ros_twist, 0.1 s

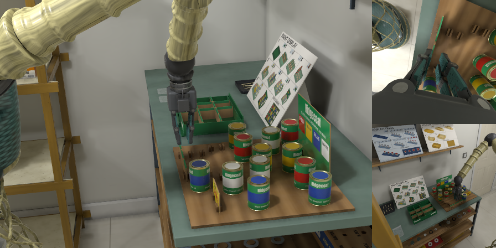R 592 -255 962, 0 1 -100, 86 -51 0, 20. Base. Camera -255 -1405 1574, 55 74 -37, 79 -61 -5

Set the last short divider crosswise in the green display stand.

twist: {linear: {x: -0.005, y: 0.000, z: -0.051}, angular: {x: 0.00, y: 0.00, z: 0.00}}
gripper: {position: 0.020}
cmd_vel: {linear: {x: 0.000, y: 0.000}, angular: {z: 0.00}}
